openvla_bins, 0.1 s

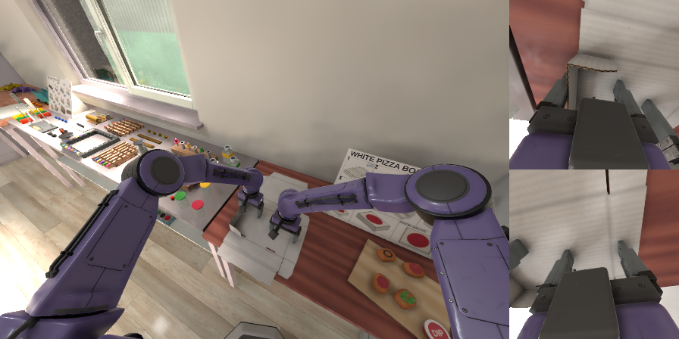R 115 260 684, 0 73 68, 88 32 -35, 85. L -17 185 765, -1 73 68, 87 34 -35, 80. Base. Camera 667, 0 -74 -67

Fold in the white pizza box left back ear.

129 123 123 128 128 128 231 128 128 128 128 128 128 217 128 128 128
